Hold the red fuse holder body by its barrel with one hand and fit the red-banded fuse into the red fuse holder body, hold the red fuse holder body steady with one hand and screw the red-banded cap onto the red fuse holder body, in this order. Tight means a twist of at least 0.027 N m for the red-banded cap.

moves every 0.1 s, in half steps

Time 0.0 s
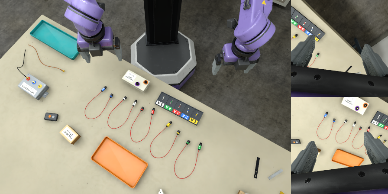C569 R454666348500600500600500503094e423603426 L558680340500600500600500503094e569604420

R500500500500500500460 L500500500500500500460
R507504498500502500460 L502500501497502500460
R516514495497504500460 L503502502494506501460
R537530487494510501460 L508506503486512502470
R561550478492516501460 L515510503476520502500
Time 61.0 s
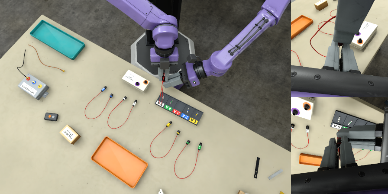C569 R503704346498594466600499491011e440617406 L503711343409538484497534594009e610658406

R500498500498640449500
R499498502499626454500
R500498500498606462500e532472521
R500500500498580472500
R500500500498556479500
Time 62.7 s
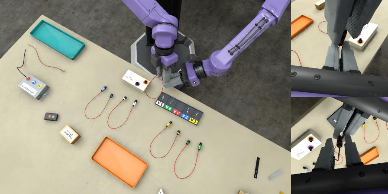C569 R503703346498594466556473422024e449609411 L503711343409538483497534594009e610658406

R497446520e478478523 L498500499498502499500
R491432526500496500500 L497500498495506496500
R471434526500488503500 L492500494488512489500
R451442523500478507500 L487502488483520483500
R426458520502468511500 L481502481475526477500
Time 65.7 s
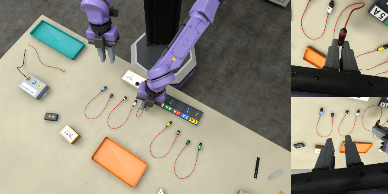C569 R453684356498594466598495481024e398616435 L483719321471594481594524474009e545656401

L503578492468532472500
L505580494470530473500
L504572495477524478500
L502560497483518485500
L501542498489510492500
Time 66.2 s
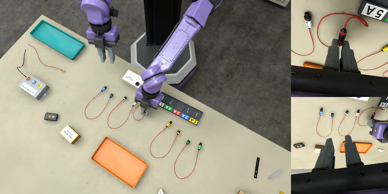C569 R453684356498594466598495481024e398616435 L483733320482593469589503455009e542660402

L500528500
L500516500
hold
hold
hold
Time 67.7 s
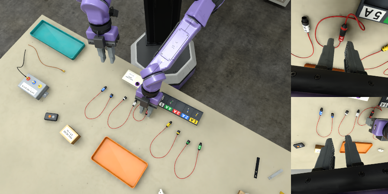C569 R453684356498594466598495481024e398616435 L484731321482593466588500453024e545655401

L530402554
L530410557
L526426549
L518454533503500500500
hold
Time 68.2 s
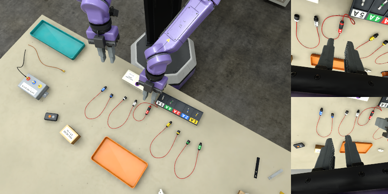C569 R453684357498594466598495481024e398616435 L489716330482592466588500453024e554633403

hold
hold
hold
hold
hold
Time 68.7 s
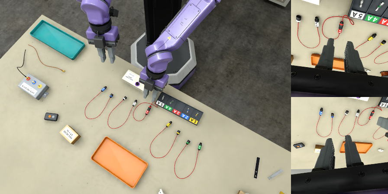C569 R453684356498594466598495481024e398616435 L489715330482593467588500453024e554632403

hold
hold
hold
hold
hold
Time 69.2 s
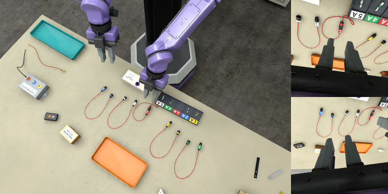C569 R453684356498594466598495481024e398616435 L489715330482593467588500453024e554632403

hold
hold
hold
hold
hold
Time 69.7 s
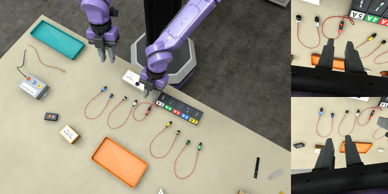C569 R453684356498594466598495481024e398616435 L489715330482593467588500453024e554632403

hold
hold
hold
hold
hold
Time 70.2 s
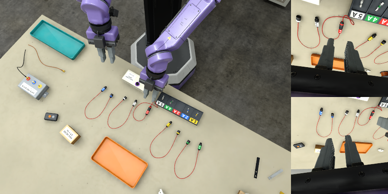C569 R453684356498594466598495481024e398616435 L489715330482593467588500453024e554632403

done
